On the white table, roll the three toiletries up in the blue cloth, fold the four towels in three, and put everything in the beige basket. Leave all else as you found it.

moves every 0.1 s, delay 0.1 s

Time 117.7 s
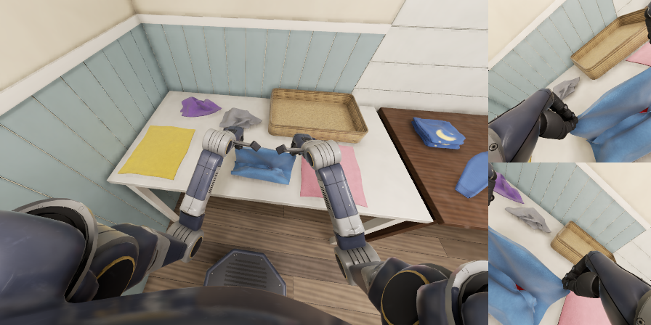C555 R553625348499598520511481597000t514545625i522550626m504550627r487547622l472549610e576622251 L497625358508598519479520404000t513458624i522455624m504449626r487453622l472451609e457625267 E508555

R496503481504500499500 L496502481503500499500
R496504481504500500500 L496504481504500499500
R496505481504500500500 L496506482504500500500
R496506482504500499500 L496507482504500500500
R497507483504500499500 L497507482504500499500
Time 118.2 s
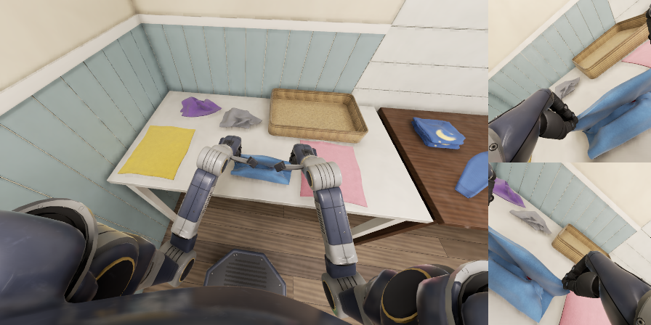C555 R551627337500596528511472595000t514545625i522550626m504550627r487547622l472549610e560628232 L495627347509596526479528406000t513458624i522455624m504449626r487453622l472451609e451628251 E508555

R497508483503500500500 L497508483504501499500
R497508483504500500500 L497509484504500499500
R497510484504500499500 L497510484504500499500
R497512485504500499500e461487470 L497512484504500499500
R497513485504500500500e467485471 L497513485503500499500
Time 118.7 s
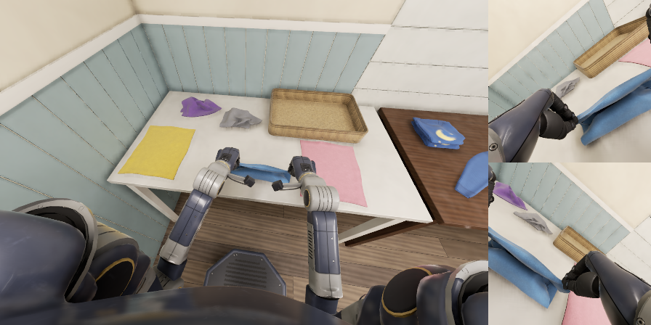C555 R549632329501594535510465593000t515545625i522550626m504550627r487547622l472549610e539624214 L494632339512593534480535409000t513458624i522455624m504449626r487453622l472451609e445626235 E508555

R498514486504500500500e481487474 L497514487503500499500
R498514488504500499500e492489476 L498514489504500499500
R498515490504500499500e496490479 L498515490504500500500
R498516492504500500500e499491482 L498516491504500500500
R499516493504500500500e501493485 L499516493504500499500
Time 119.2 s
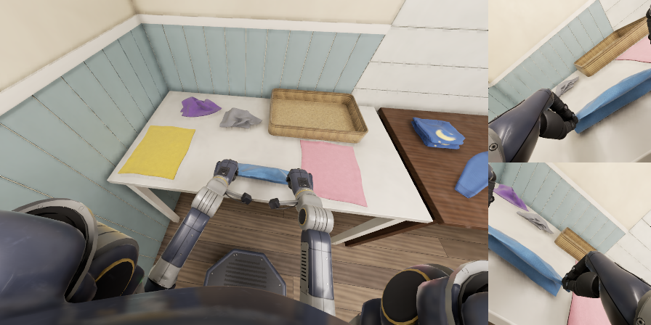C555 R548639323502591541510459591000t515545625i522550626m504550627r487547622l472549610e533618203 L493639333513591539480541411000t513458624i522455624m504449626r487453622l472451609e441623225 E508555

R499514494503500500500 L499514495504500499500
R499511496502500500500 L499511497503500499500
R499508498502500500500 L499508498
R500504499 L499504499501500500500
hold
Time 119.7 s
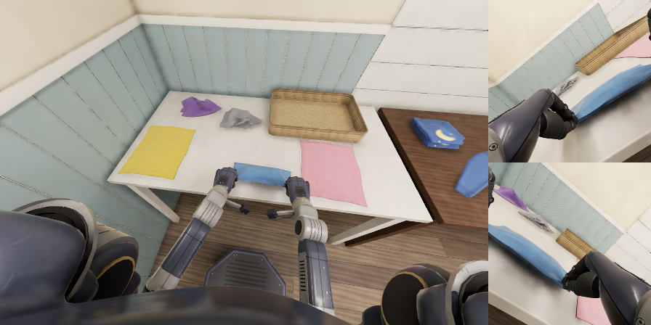C555 R547646321502589547510454588000t515545625i522550626m504550627r487547622l472549610e533616198 L492646331514588544481547414000t513458624i522455624m504449626r487453622l472451609e440621219 E508555

hold
hold
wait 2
R500500500 L501499499
hold
hold
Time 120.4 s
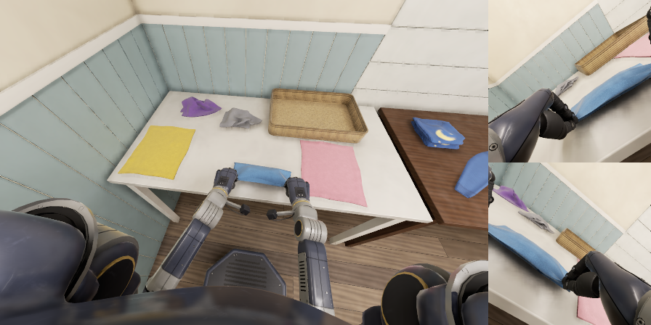C555 R547647321502588547510453588000t515545625i522550626m504550627r487547622l472549610e534616198 L492647331514588545481547414000t513458624i522455624m504449626r487453622l472451609e440621218 E508555

L500500500
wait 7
R500502500 L500502499
R500505500499500500500 L500506499499500500500
R500508500498500500500 L500509500498499501500
R500509500498500500500 L500510500497499501500
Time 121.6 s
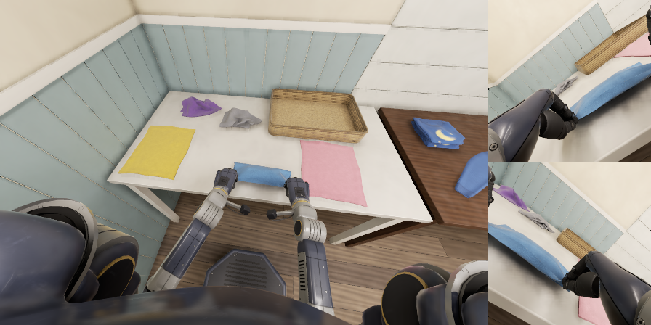C555 R547648322502589546510454588000t515545625i522550626m504550627r487547622l472549610e534616198 L492648331514588544481546414000t513458624i522455624m504449626r487453622l472451609e440621218 E508555

R500510501497500500500 L501510501497500501500
R501510502497501500500 L501509502497500501500
R501509503496500500500 L500509503496500501500
R501507503496500501500 L500508503496500501500
R500505503497500501500 L501506503497500500500
